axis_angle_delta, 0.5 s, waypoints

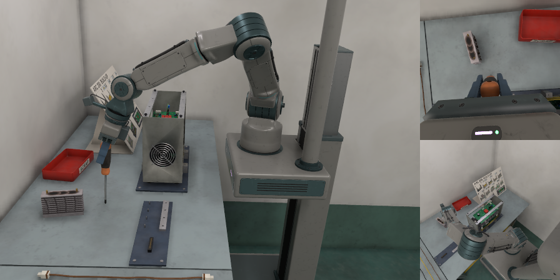R 566 229 160, 35 0 -94, 0 -100 0, 32. Base. Camera 320 1250 639, -6 -92 -38, -100 4 6

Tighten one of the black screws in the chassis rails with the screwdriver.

position: 0.1 0.1 -0.4; rotation: -0.04 1.00 -0.01 7.7; gripper: 3.1
base: 0.0 0.0 0.0
